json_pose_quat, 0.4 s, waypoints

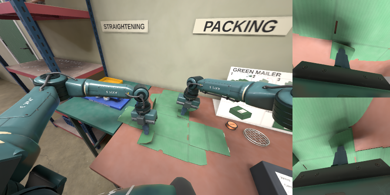R 589 -59 26, 0 7 -100, -7 -100 -7, 0. L 393 113 32, -16 -17 -97, -5 -98 18, 0. Base. Camera 113 26 452, 77 24 -59, 30 -95 0
{"right": {"position": [0.589, -0.059, 0.026], "rotation": [0.033, -0.999, 0.034, 0.000], "gripper": 0.000}, "left": {"position": [0.393, 0.113, 0.032], "rotation": [0.087, 0.993, -0.030, -0.076], "gripper": 0.000}, "base": [0.000, 0.000, 0.000]}

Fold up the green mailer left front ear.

{"right": {"position": [0.584, -0.058, 0.089], "rotation": [0.036, -0.999, 0.034, 0.002]}, "left": {"position": [0.393, 0.106, 0.017], "rotation": [0.030, 0.997, -0.032, -0.070]}}
